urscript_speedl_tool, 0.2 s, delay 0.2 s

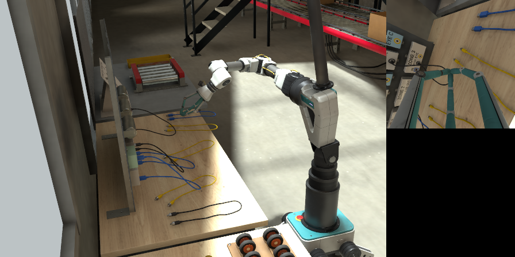R -115 875 2043, -76 64 2, 64 76 -3, 0, tips 0 -6 200, 5 3 200, -5 3 200. Base. Camera 986, -3 43 90, 100 7 0

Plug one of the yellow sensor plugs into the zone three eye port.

speedl(in_tool([0.005, 0.006, 0.126, -0.01, 0.00, 0.01]), a=5)
rq_move(255)
set_thumb([0.000, 0.000, 0.000])
set_index([0.000, 0.000, 0.000])
set_middle([0.000, 0.000, 0.000])
set_base([0.000, 0.000, 0.00])
